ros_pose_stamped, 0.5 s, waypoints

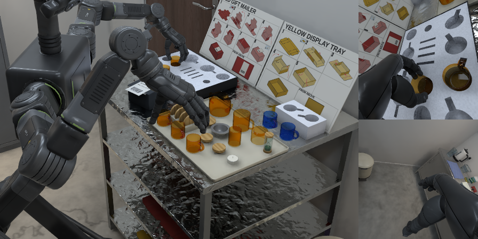R 428 -356 416, 0 0 -100, 100 0 0, 96, tips 15 -12 123, 21 106 124, 4 106 125, -13 107 122, -28 104 102. L 284 697 70, 1 2 -100, -96 29 -1, 38, tips 14 -19 124, 23 -71 125, 6 -72 125, -10 -43 56, -22 -41 51. Base. Camera 550 -1325 1036, -10 84 -53, 99 12 0
right_pose: {position: {x: 0.4276, y: -0.3555, z: 0.4155}, orientation: {x: 0.708, y: 0.706, z: -0.001, w: 0.002}}
right_gripper: {position: 0.0960}
right_thumb: {thumb_x: 0.0149, thumb_y: -0.0120, thumb_z: 0.1231}
right_index: {index_x: 0.0211, index_y: 0.1056, index_z: 0.1242}
right_middle: {middle_x: 0.0039, middle_y: 0.1063, middle_z: 0.1253}
right_ring: {ring_x: -0.0126, ring_y: 0.1067, ring_z: 0.1216}
right_little: {little_x: -0.0282, little_y: 0.1044, little_z: 0.1022}
left_pose: {position: {x: 0.2838, y: 0.6969, z: 0.0702}, orientation: {x: -0.595, y: 0.803, z: 0.003, w: 0.011}}
left_gripper: {position: 0.0379}
left_thumb: {thumb_x: 0.0141, thumb_y: -0.0188, thumb_z: 0.1245}
left_index: {index_x: 0.0235, index_y: -0.0712, index_z: 0.1254}
left_middle: {middle_x: 0.0059, middle_y: -0.0721, middle_z: 0.1253}
left_ring: {ring_x: -0.0103, ring_y: -0.0429, ring_z: 0.0560}
left_little: {little_x: -0.0220, little_y: -0.0415, little_z: 0.0507}
base: {forward: 0.0000, left: 0.0000, turn_left: 0.000}

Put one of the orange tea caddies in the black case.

right_pose: {position: {x: 0.4281, y: -0.3562, z: 0.4152}, orientation: {x: 0.708, y: 0.706, z: 0.000, w: -0.001}}
left_pose: {position: {x: 0.2842, y: 0.6973, z: 0.0664}, orientation: {x: -0.596, y: 0.803, z: 0.004, w: 0.011}}
left_gripper: {position: 0.0384}
left_thumb: {thumb_x: 0.0142, thumb_y: -0.0177, thumb_z: 0.1245}
left_index: {index_x: 0.0235, index_y: -0.0723, index_z: 0.1254}
left_middle: {middle_x: 0.0059, middle_y: -0.0731, middle_z: 0.1253}
left_ring: {ring_x: -0.0106, ring_y: -0.0424, ring_z: 0.0557}
left_little: {little_x: -0.0217, little_y: -0.0415, little_z: 0.0507}
base: {forward: 0.0001, left: 0.0001, turn_left: -0.001}
